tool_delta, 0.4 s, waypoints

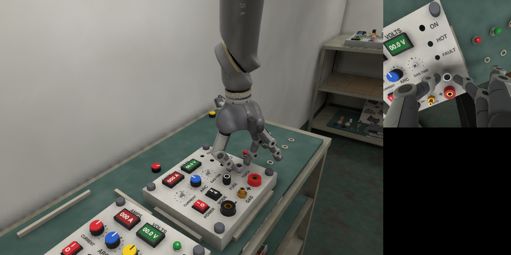R 105 411 565, 5 100 2, 92 -6 38, 28, tips 0 -27 175, 30 106 172, 0 25 178, -30 101 174. Base. Camera 501, -2 48 88, 100 5 0

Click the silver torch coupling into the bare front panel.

R499503490501500500486t500507501i500518485m500492500r500524482 B500500500
